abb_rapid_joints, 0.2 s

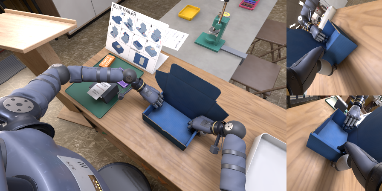R joints 46 23 -48 68 81 -78 -70, 554 -101 17, 0 0 -100, -10 100 1, 13, tips 15 36 124, 21 63 124, 4 65 124, -13 61 122, -27 63 109. L joints 43 49 -64 95 91 -42 -65, 521 149 26, 29 -11 -95, -6 99 -13, 5, tips 15 -44 120, 21 -63 123, 4 -64 123, -12 -64 121, -27 -67 109. Torso joints 720. Base. Camera 213 -135 794, 34 41 -85, 73 -68 -4
T_ROB_R: MoveAbsJ [46.1,23.4,-47.7,68.3,80.8,-77.6,-70.1], vmax, fine, tool0;
T_ROB_R: g_MoveTo 12.5;
T_ROB_R: Set_thumb [15.3,36.5,124.0];
T_ROB_R: Set_index [20.6,63.5,124.0];
T_ROB_R: Set_middle [4.2,64.6,124.2];
T_ROB_R: Set_ring [-12.7,61.2,121.8];
T_ROB_R: Set_little [-27.4,62.9,109.0];
T_ROB_L: MoveAbsJ [43.4,49.2,-64.2,95.1,90.5,-41.9,-65.3], vmax, fine, tool0;
T_ROB_L: g_MoveTo 4.5;
T_ROB_L: Set_thumb [15.5,-43.9,120.3];
T_ROB_L: Set_index [21.4,-62.9,123.5];
T_ROB_L: Set_middle [4.2,-64.0,123.1];
T_ROB_L: Set_ring [-12.3,-63.7,120.9];
T_ROB_L: Set_little [-26.9,-67.5,108.6];
Set_torso [720.0];
Set_base [0.0,0.0,0.0];

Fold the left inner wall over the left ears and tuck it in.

T_ROB_R: MoveAbsJ [46.0,23.3,-47.8,68.2,80.6,-77.3,-70.3], vmax, fine, tool0;
T_ROB_R: g_MoveTo 12.3;
T_ROB_R: Set_thumb [14.8,38.0,123.4];
T_ROB_R: Set_index [20.7,65.6,124.5];
T_ROB_R: Set_middle [4.2,64.6,124.7];
T_ROB_R: Set_ring [-12.7,61.4,121.7];
T_ROB_R: Set_little [-27.6,63.5,108.8];
T_ROB_L: MoveAbsJ [38.1,51.5,-61.8,98.6,90.7,-32.7,-74.1], vmax, fine, tool0;
T_ROB_L: g_MoveTo 0.0;
T_ROB_L: Set_thumb [17.5,-60.0,113.2];
T_ROB_L: Set_index [20.5,-52.0,120.4];
T_ROB_L: Set_middle [4.2,-61.4,122.1];
T_ROB_L: Set_ring [-12.2,-59.9,119.9];
T_ROB_L: Set_little [-27.0,-67.3,108.6];
